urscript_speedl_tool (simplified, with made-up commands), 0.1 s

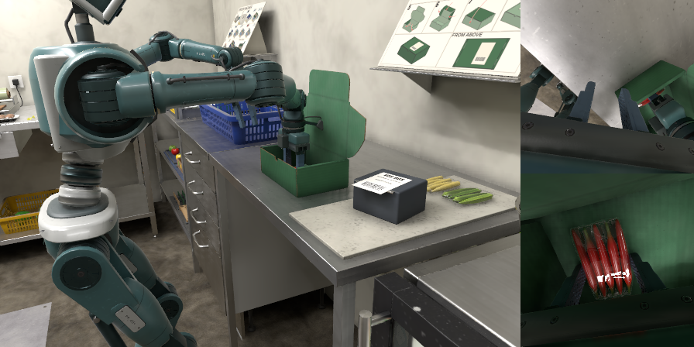R 83 386 1133, -1 100 0, 39 1 -92, 65. L -50 264 1268, 21 97 -10, 89 -23 -40, 35. Base. Camera 402, -1 33 94, 100 4 0

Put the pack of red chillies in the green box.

right: speedl(in_tool([0.000, 0.000, 0.000, 0.00, 0.00, 0.00]), a=5)
right: rq_move(74)
left: speedl(in_tool([0.000, 0.000, 0.000, 0.00, 0.00, 0.00]), a=5)
left: rq_move(173)
set_base([0.000, 0.000, 0.00])
